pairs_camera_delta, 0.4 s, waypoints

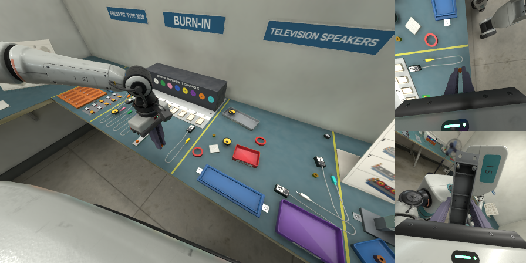R 248 -35 -86, -93 30 22, -28 -95 10, 57. L -146 49 521, 0 67 74, -50 64 -58, 11. Base. Camera 530, 0 -67 -74

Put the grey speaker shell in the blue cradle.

R: position x=+22 y=-22 z=+140 rotation rx=-15.5 ry=+15.0 rz=+7.3 grip=-8 | L: position x=-1 y=+0 z=+0 rotation rx=+0.1 ry=+0.1 rz=-0.1 grip=-3 | base forward=+0 left=+0 turn_left=+0.0
